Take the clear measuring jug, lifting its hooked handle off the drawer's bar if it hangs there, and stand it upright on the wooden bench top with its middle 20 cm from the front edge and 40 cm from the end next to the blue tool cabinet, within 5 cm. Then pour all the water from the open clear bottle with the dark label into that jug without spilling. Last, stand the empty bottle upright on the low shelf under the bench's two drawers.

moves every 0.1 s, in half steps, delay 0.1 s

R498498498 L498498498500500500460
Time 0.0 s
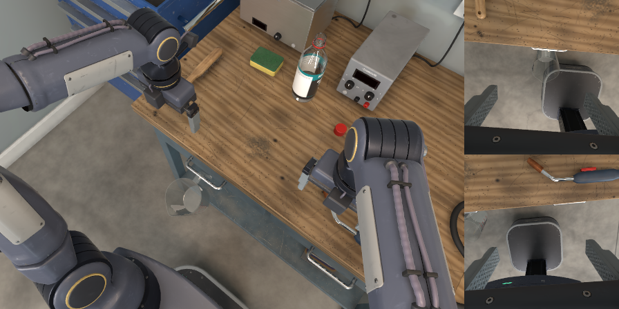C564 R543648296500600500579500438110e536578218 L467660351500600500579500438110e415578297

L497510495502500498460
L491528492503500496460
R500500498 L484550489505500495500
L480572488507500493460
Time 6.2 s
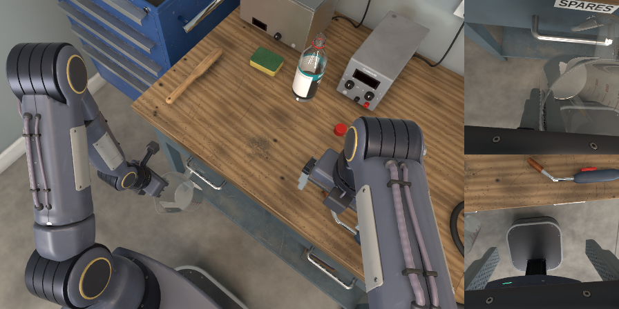C564 R543648296500600500579500438110e536578218 L447732338528593524577493437005e425600330

L478406466491500506500
L479406468491500506500
L482412476491498506500
L484410485488498508500
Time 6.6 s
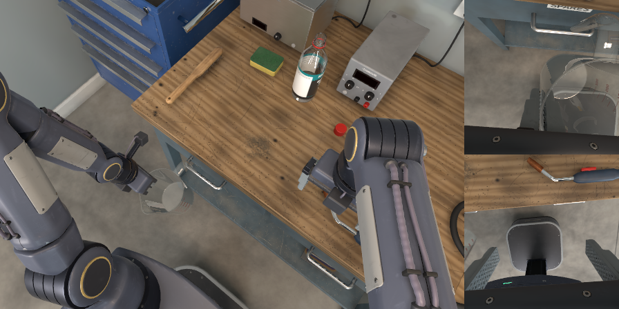C564 R543648296500600500579500438110e536578218 L443715332524596518577493437005e413585311

L488400488488500510500
L499394492486502510500
L509390497486502510500
L526402511486506508500
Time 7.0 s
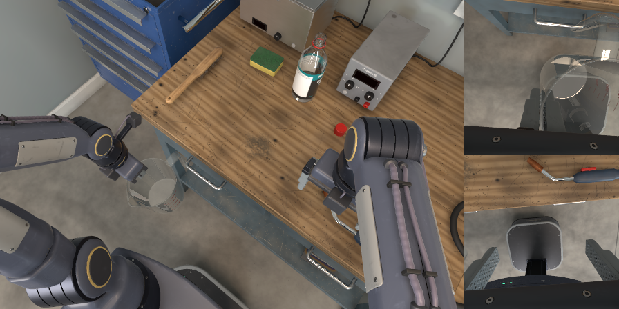C564 R544648296500600500579500438110e536578219 L442691330514599507578493437005e405576280

L550420527489510506500
L570448543493516505500
L584474554495520503500
L589492557498520500500
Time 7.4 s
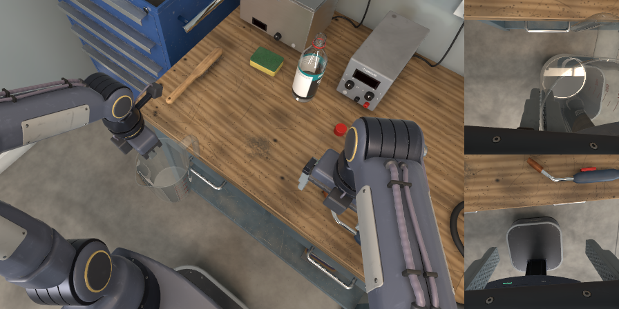C564 R544648296500600500579500438110e536578219 L453679337510600500572493431005e405577284

L591500557500520498500e533528599
R499498496 L591502557500520498500
L590502555500520498500
L589502557500520498500
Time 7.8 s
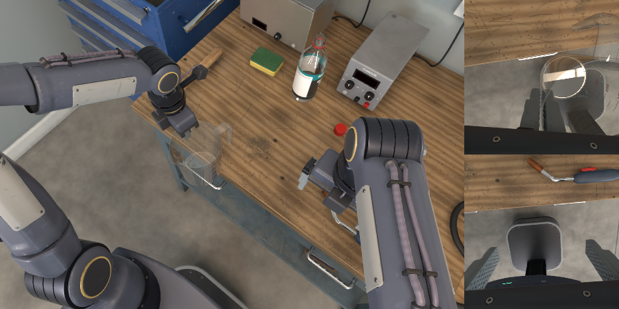C564 R543648296500600500579500438110e536578218 L473679350509600498561492421005e411583306

L589502557502520498500
L591502557502520498500
L589500557500520498500
L589500557500520498500
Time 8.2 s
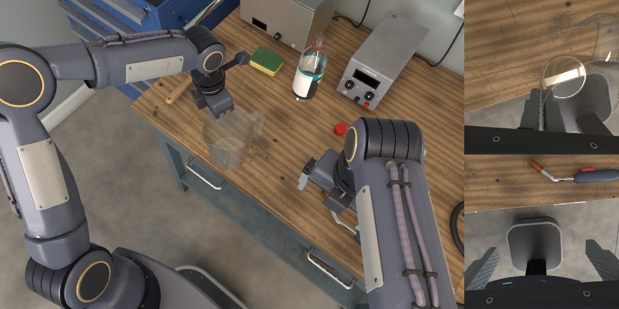C564 R544648296500600500579500438110e536578218 L493680362509600497548493412005e424592322

L589502557500520498500
L588502554502520500500
L587500556502520500500
L580512551500518498500
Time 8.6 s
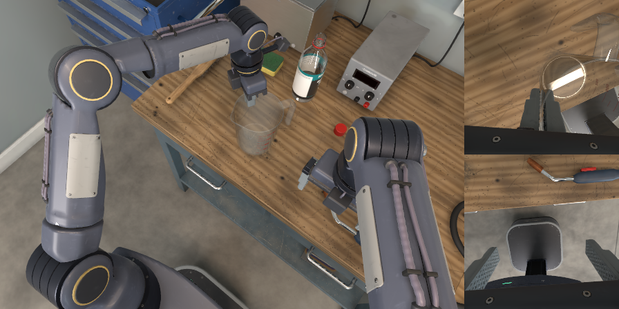C564 R543648296500600500579500438110e536578218 L512681374508600495533493406005e441605333

L566530542500514498500
L542538528502508498500
L518538513502504498500
L504526503
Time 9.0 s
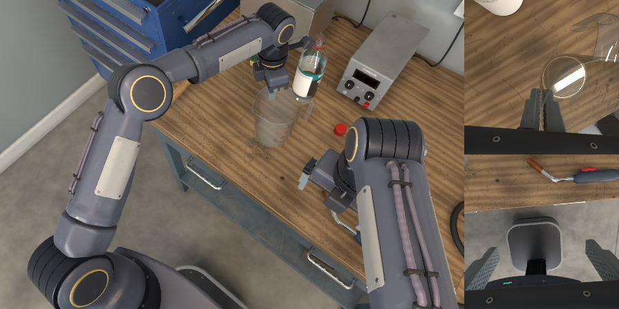C564 R544648296500600500579500438110e536578218 L525688382508600494525493403005e458620337

L500512500
hold
hold
hold
hold
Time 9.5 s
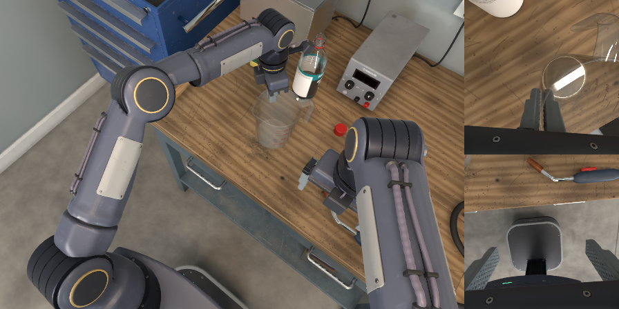C564 R544648296500600500579500438110e536578218 L525691383508600495524493403005e459622337

hold
L497496495
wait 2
L498498498498500500500
hold
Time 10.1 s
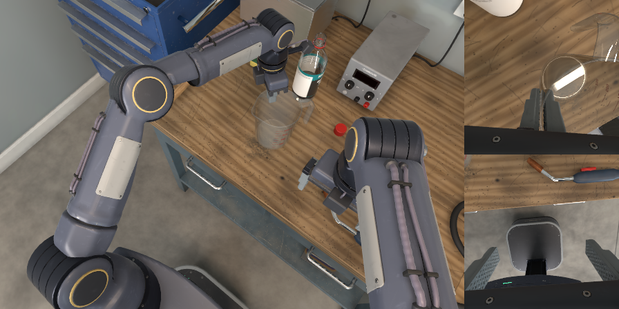C564 R544648296500600500579500438110e536578218 L525690382508600495524493403005e459621338

hold
L498504498
L498512498
L498516498
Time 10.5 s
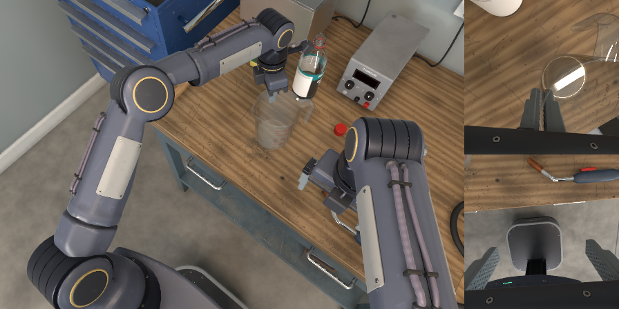C564 R544648296500600500579500438110e536578218 L525691382508599494524492403005e459622338

L500516498
L498514498
L498512498
hold
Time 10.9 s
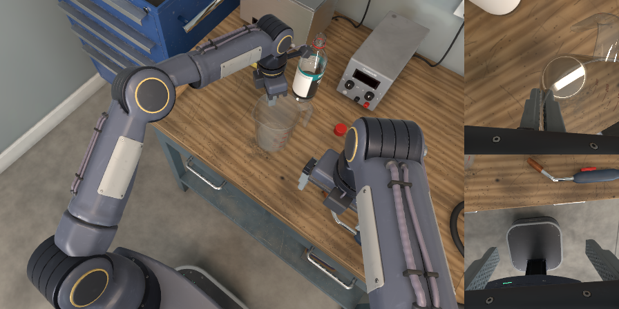C564 R544648296500600500579500438110e536578218 L525695382508599494524492403005e459623338

hold
L498504500500500500540
L498504498502500500540
L500502498502500500540
L500502500500500500540
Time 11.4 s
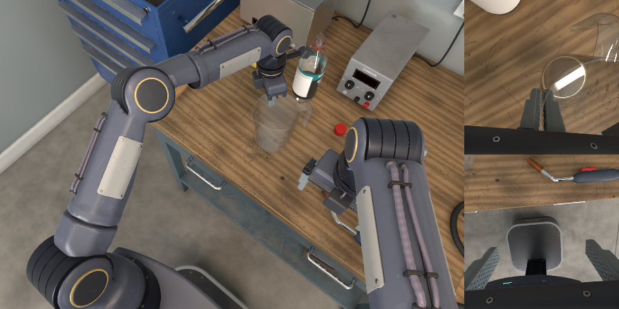C564 R544648296500600500579500438110e536578218 L525695382509599494524492403005e459623338

L498496500500500500540
L498496498500500500540
L498492498500500500540
L498476498500500500540
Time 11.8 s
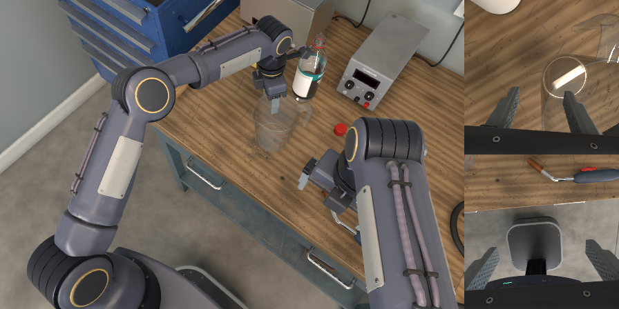C564 R544648296500600500579500438110e536578218 L525695383509599494524492403063e459623338

L496452497500500500533
L495426495e494480491
L494410497503500496500e490474490
L499418508505500485500
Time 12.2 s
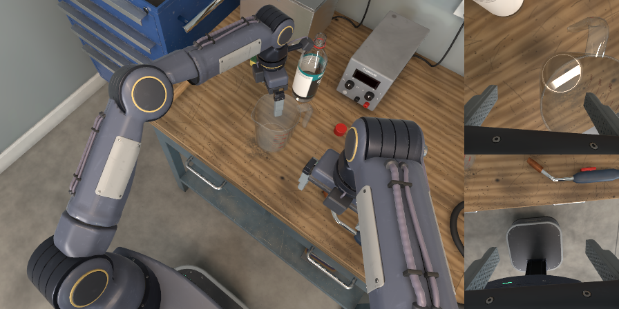C564 R544648296500600500579500438110e536578218 L525686382509599494524492403110e458620337

L505438519507500475500
L509464528510500469500
L513482531510502465500
L513492531511502463500
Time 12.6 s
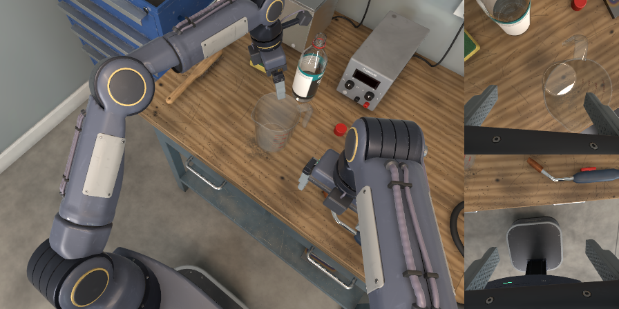C564 R544648296500600500579500438110e536578218 L526673386525597499523493403110e451614337

L513492531511500463500
L513490531511500463500
L513492531511500463500
L513496531511500463500
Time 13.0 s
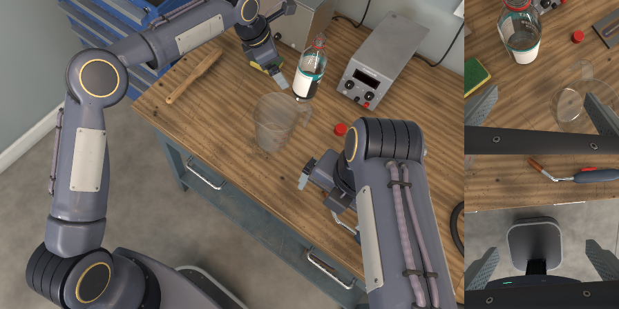C564 R543648296500600500579500438110e536578218 L529671394553585506520495402110e437615340

L511498530510502465500
L511500530510502465500
L511502530511500463500
L511502530511500463500
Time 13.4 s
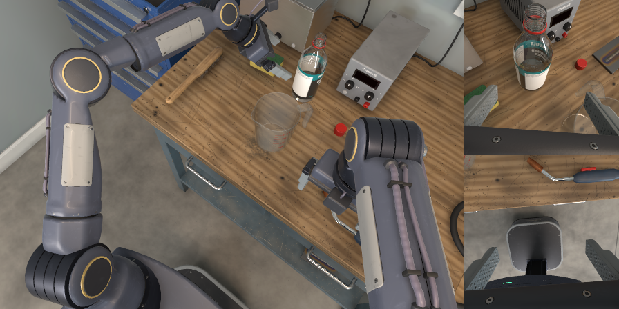C564 R543648296500600500579500438110e536578218 L532671401573567511518497402110e429623345

L509504528510500465500
L509506528510500465500
L508506526508500467500
L506506521507500473500
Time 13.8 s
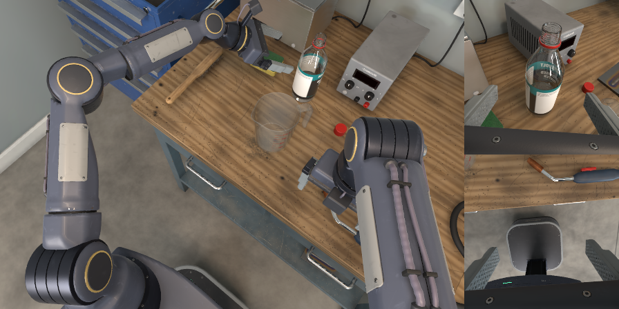C564 R543648296500600500579500438110e536578218 L534673408588545515518499402110e422638349

L503502515506500481500
L501500504504500491500
hold
L501496496
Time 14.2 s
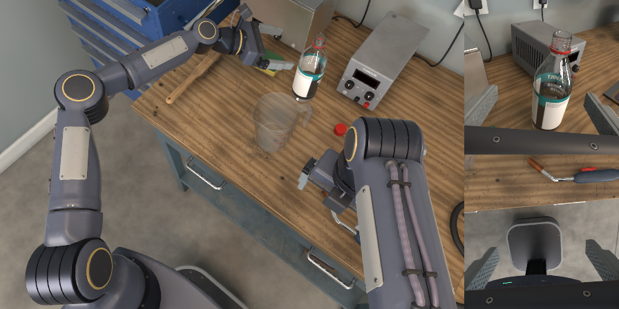C564 R543648296500600500579500438110e536578218 L535673411593534517518500402110e421645351

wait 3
L501498496
L503498496
hold
hold
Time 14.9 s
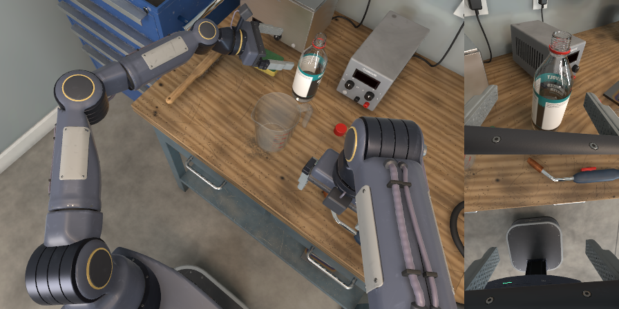C564 R543648296500600500579500438110e536578218 L535673411592534517518500402110e421645351

hold
L519504495500502500500
L542512491500504500500
L563522489500506500500
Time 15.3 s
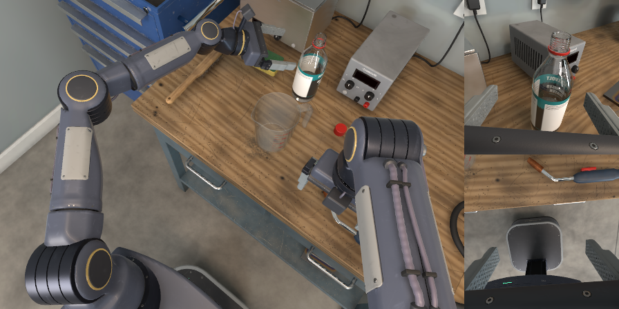C564 R543648296500600500579500438110e536578218 L538674411593534515516500401110e423645351

L571526490500506500500
L565536491500504500500
L558544492
L547550496500502500500
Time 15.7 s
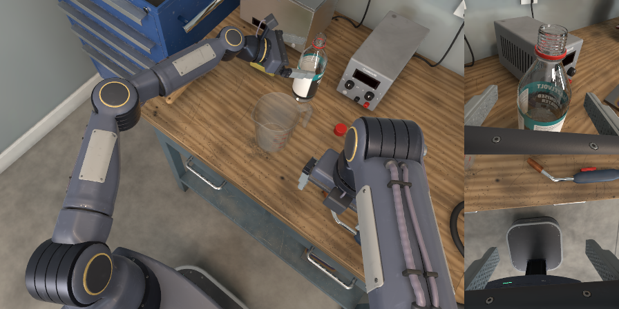C564 R543648296500600500579500438110e536578218 L553683409593534512513500401110e440654351

L539552499
L528544501
L522534500
L513518498
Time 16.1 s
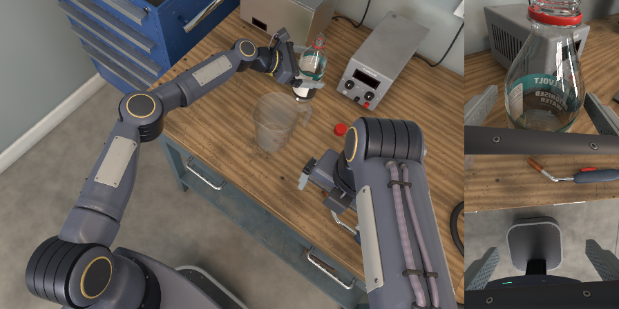C564 R544648296500600500579500438110e536578218 L560692409593534511512500401110e448660349

hold
hold
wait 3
L500498498502500500460
L500498498502500500460
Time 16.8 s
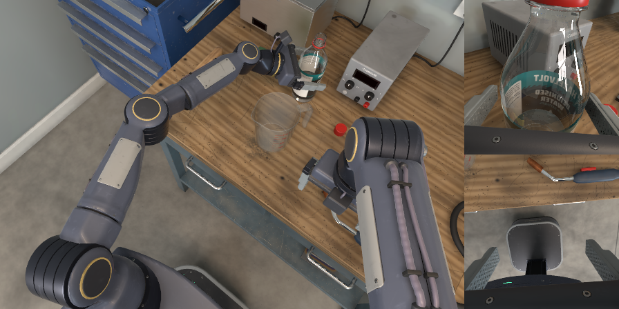C564 R544648296500600500579500438110e536578218 L561694409593534511512500401110e451662348

L499498496500500500460
hold
hold
L500498498500500500460
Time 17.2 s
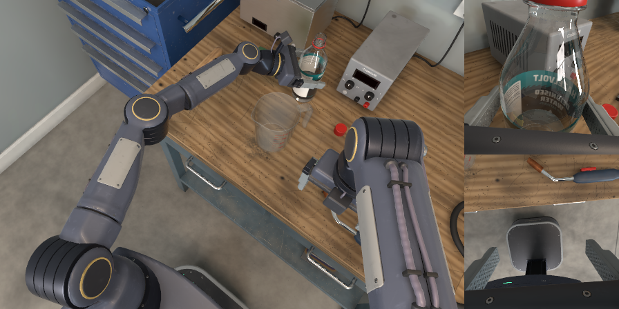C564 R543648296500600500579500438110e536578218 L561694409593534511512500401087e451662348

L500498498500500500460
L500498498500500500490
L498498498500500498490
L498498498500500498490
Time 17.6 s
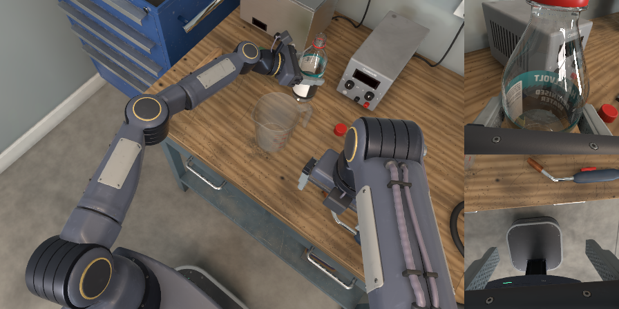C564 R543648296500600500579500438110e536578218 L561694409593534511512500401072e451662348

L501498496500500500490
L501498496502500500490
L499498496500500500490
L498498498
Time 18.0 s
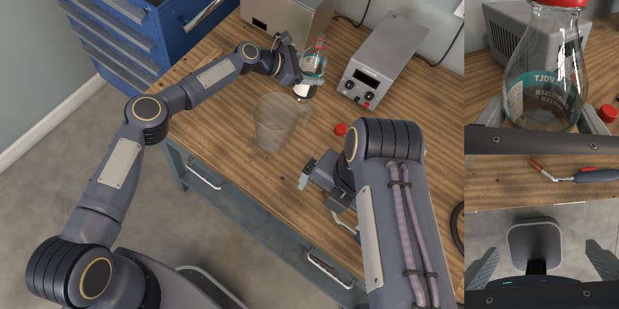C564 R543648296500600500579500438110e536578218 L561694409593534511512500401072e451662348

L498498498500500500500
hold
hold
hold
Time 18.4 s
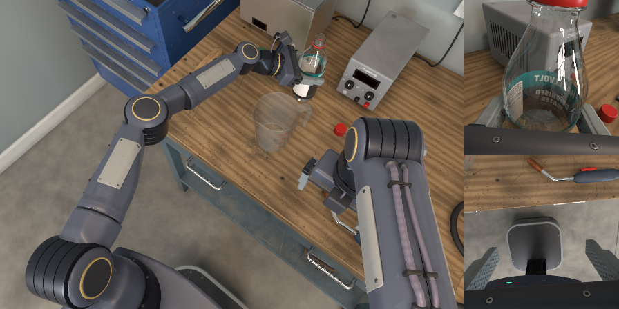C564 R544648296500600500579500438110e536578218 L561694409593534511512500401071e451662348

hold
L500476498
L496450497502500500500
L478424496508498501500
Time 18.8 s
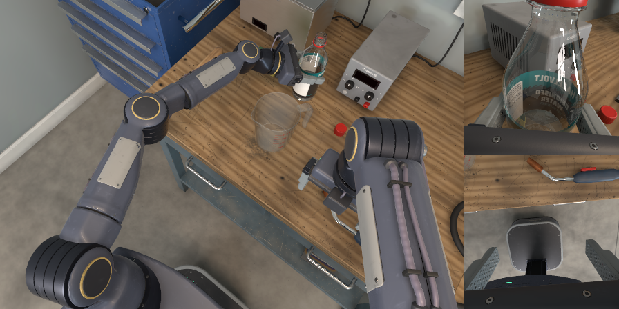C564 R544648296500600500579500438110e536578218 L561689409593534511512500401071e450659349

L452418493516496503500
L424440492525494507500
L406468491533492508500
L402484489535492508500
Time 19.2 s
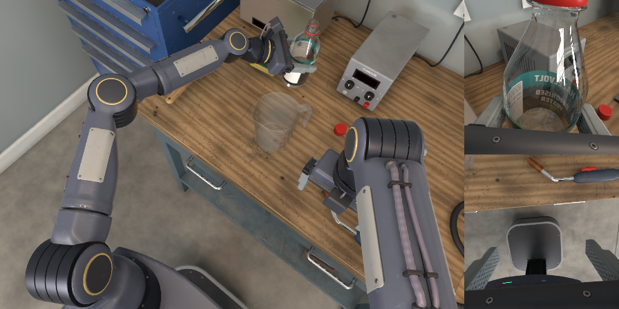C564 R543648296500600500579500438110e536578218 L549678409591535520516515402071e436648351

L413488486535492510500
L425492489535492510500
L439494489535494508500
L453496492535494508500
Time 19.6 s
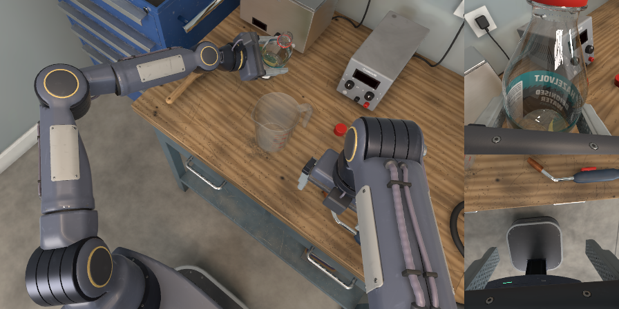C564 R543648296500600500579500438110e536578218 L529676407587533537520545413071e412637348

L465500492535492510500
L473502491537490511500
L479502492537492509500
L483502493535492508500
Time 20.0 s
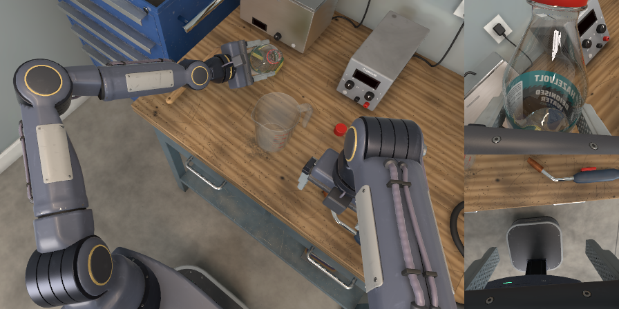C564 R543648296500600500579500438110e536578218 L523677406582527551521567429071e410629345

L483502493533492508500e522464492
L487500494527494507500e521472494
L491500494519496506500e514488499
L494498497509496504500e508496499
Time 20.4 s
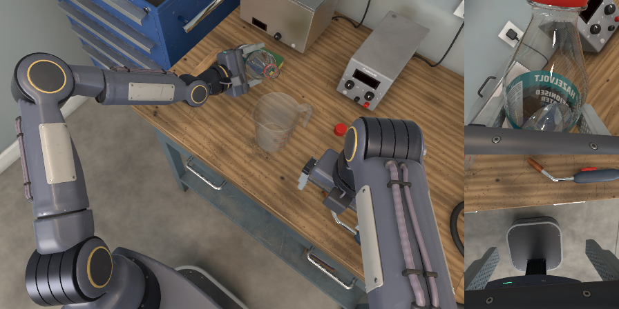C564 R543648296500600500579500438110e536578218 L520678405579520558521580444071e413624344

hold
L501498496
hold
L500496498504500501500
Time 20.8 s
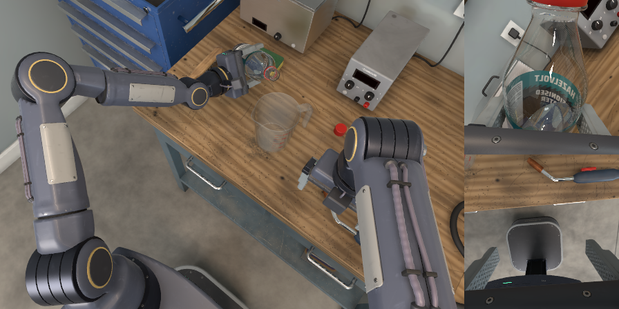C564 R543648296500600500579500438110e536578218 L520678405578520560521582446071e413624344

L502494502509500504500
L501496506515500507500
L501516508521500508500
L496536509525500509500
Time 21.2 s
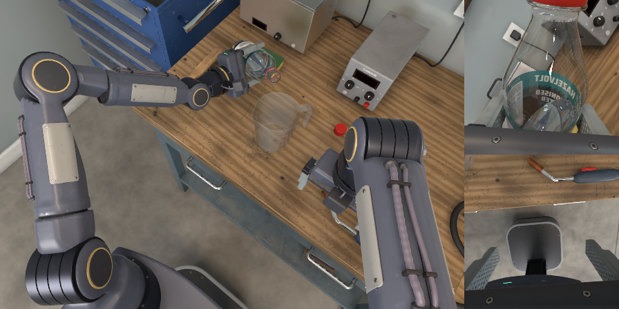C564 R543648296500600500579500438110e536578218 L520678406577517561518586453071e415624344

L494526509526500511500
L495498507526500511500
L498482502528500511500
L498480502526500511500
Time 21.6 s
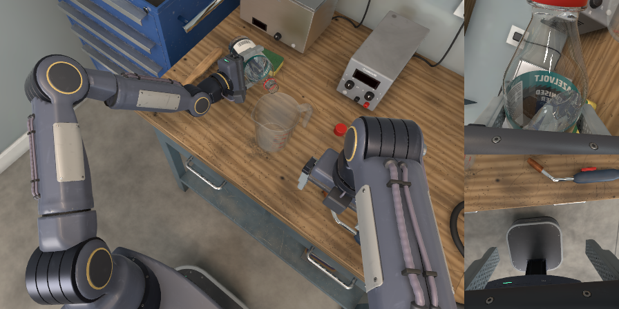C564 R543648296500600500579500438110e536578218 L519681408576510564511596473072e418627346

L500482502521500510500
L500484500517500507500
L500484498517500505500
L498484498515500505500
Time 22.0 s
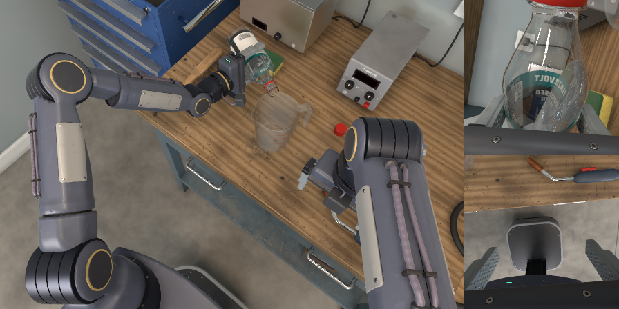C564 R543648296500600500579500438110e536578218 L519678409576505565505599487072e419626345

L498486498513500504500
L500488498509500504500
L500492498508500503500
L501492496509500504500
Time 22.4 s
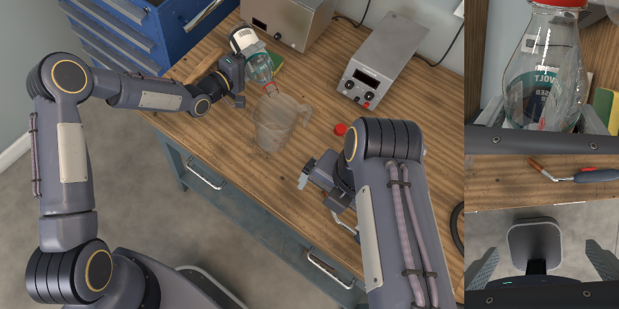C564 R543648296500600500579500438110e536578218 L519676409576502566503600494072e420625345

L501490496509500504500
L501490496509500504500
L501490496508500503500
L501490496508500503500
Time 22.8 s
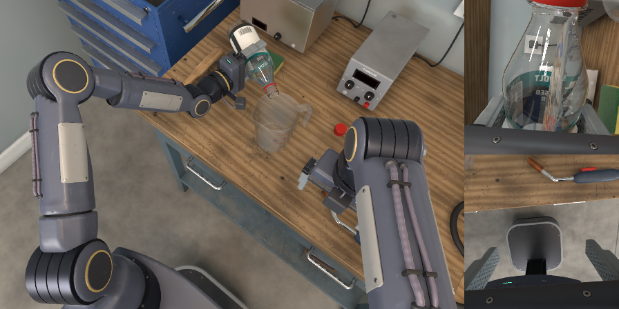C564 R543648296500600500579500438110e536578218 L519675409576500566500600500072e421624345

L499488496509500504500
L499486496509500504500
L501486496508500503500
L501486496508500503500
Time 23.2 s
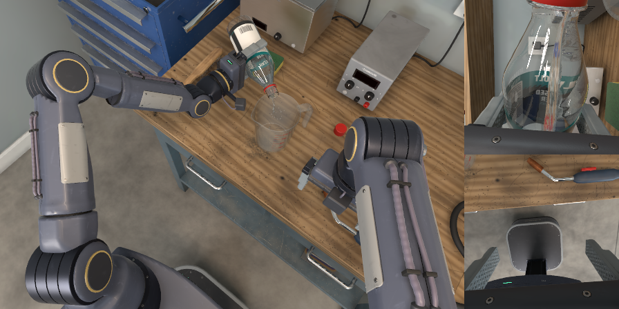C564 R543648296500600500579500438110e536578218 L519673408576498565498600506072e421623344

L501486496510500502500
L501486496510500502500e498502502
L501486496508500503500e498502502
L501486496508500503500
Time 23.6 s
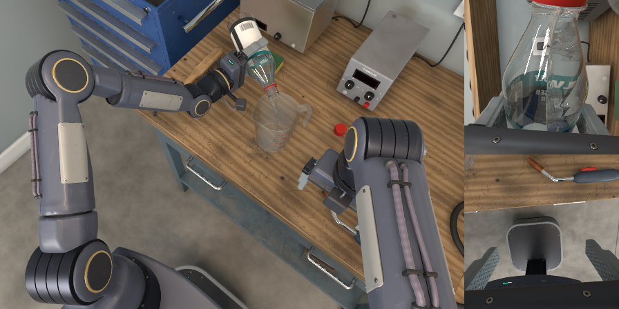C564 R543648296500600500579500438110e536578218 L519671408576495565495599513071e421622344

L501488494508500503500
L501488494509500504500
L501488494509500504500
L501486494508500503500
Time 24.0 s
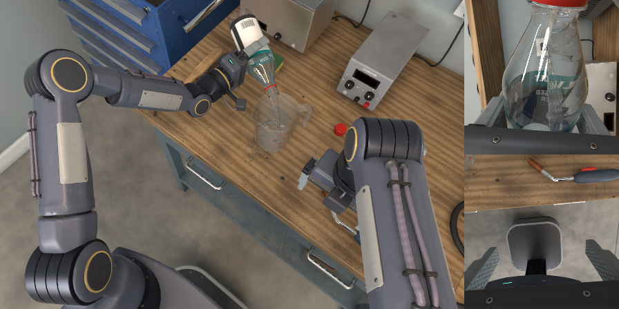C564 R543648296500600500579500438110e536578218 L519669407576493565493598519071e422621344

L501486494508500503500
L501486494508500501500
L501486494510500502500
L501486492511500504500
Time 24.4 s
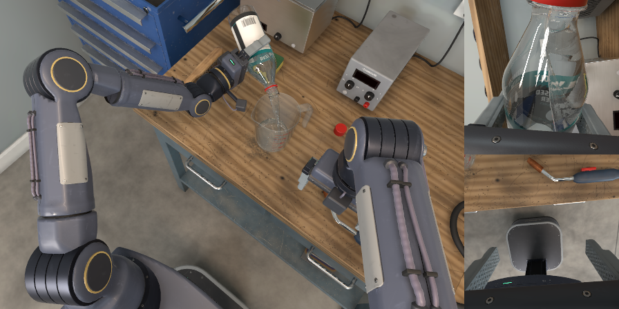C564 R543648296500600500579500438110e536578218 L520666407576490564491596525071e422620343

L501484492511500506500
L501484492511500504500
L503486492511500504500
L504488491511500504500
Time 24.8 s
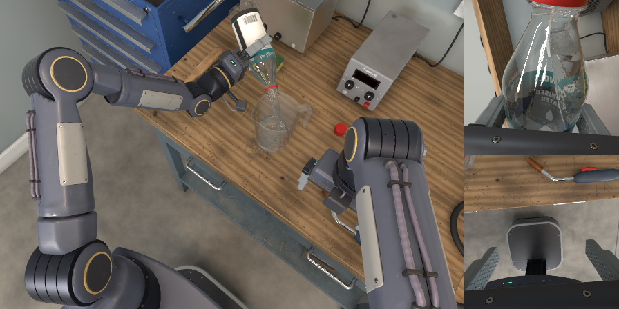C564 R543648296500600500579500438110e536578218 L520664406576488564488594533071e423618342

L504484491511500504500
L502484490511500504500
L502486490511500504500
L502486490511500504500
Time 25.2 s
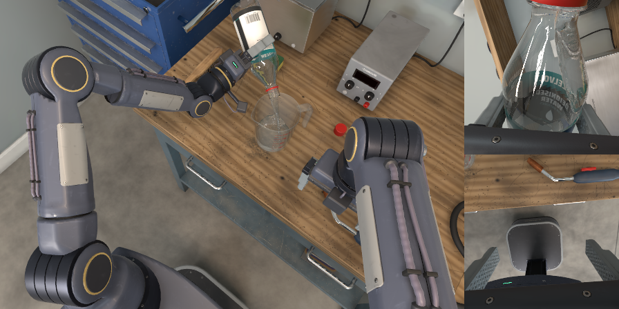C564 R543648296500600500579500438110e536578218 L521661404577485562485590541071e424617342

L502486490511500504500
L504486491511500506500
L504486489511500506500
L504486489511500504500
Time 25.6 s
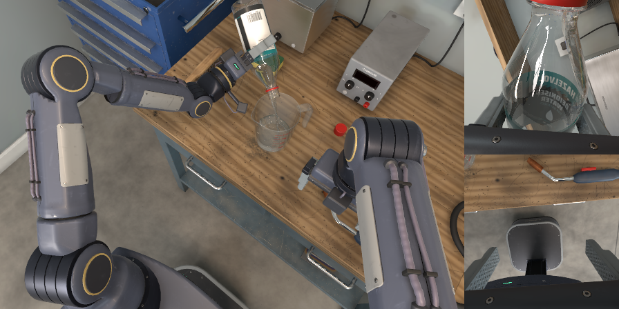C564 R543648296500600500579500438110e536578218 L522658402577482561481585549071e425615341

L502488490511500504500
L502488490509500504500
L502490490508500503500
L501492494506500501500
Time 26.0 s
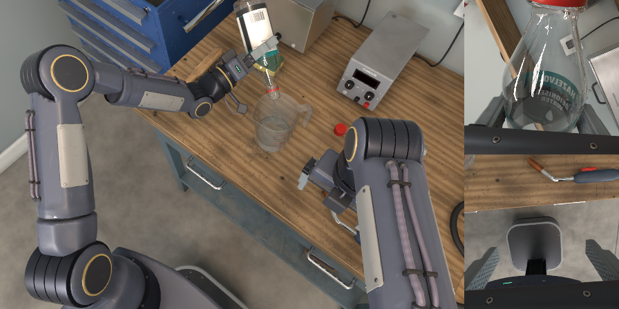C564 R543648296500600500579500438110e536578218 L522656401578480560479581555071e425614340

L501496496
hold
hold
hold
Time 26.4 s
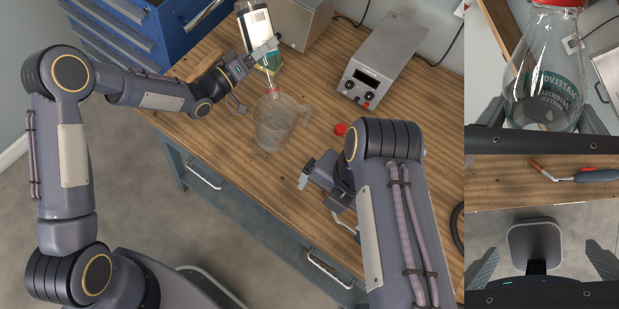C564 R543648296500600500579500438110e536578218 L522656400578479559479580556071e425614340

hold
hold
hold
hold
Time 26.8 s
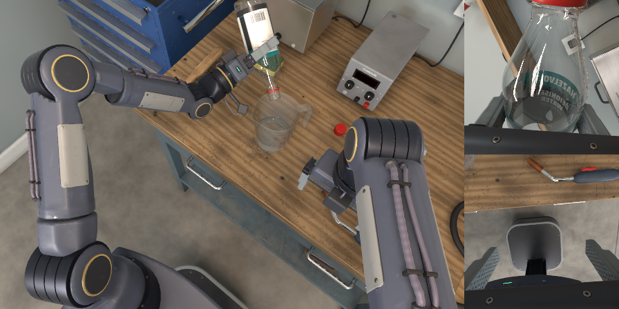C564 R543648296500600500579500438110e536578218 L522656400578479559479580556071e425614340

hold
hold
hold
hold
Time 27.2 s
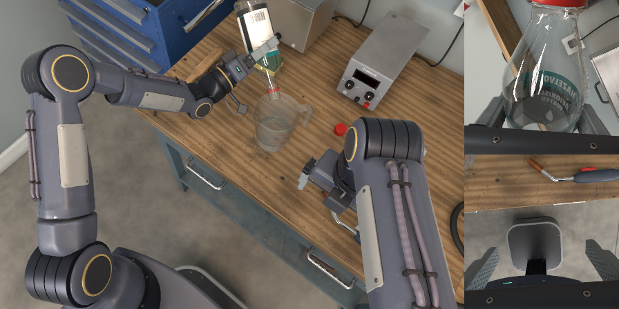C564 R543648296500600500579500438110e536578218 L522656400578479559479580556071e425614340

hold
hold
hold
hold
